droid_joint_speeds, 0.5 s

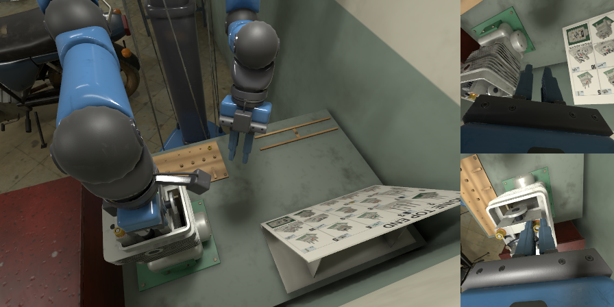R joints -18 46 58 0 -104 102, 653 -32 303, -1 0 -100, 100 9 -1, 12. L joints -7 5 115 7 -95 -14, 527 137 276, 39 -16 -91, 39 92 0, 20. Torso joints 817. Base. Camera 803 72 714, -54 9 -84, 15 99 1

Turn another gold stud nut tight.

[0.00, -0.01, 0.01, 0.00, 0.00, 2.02, 0.92, 0.00, 0.00, 0.00, 0.00, 0.00, 0.00, 0.79, 0.000, 0.000, 0.000, 0.000]
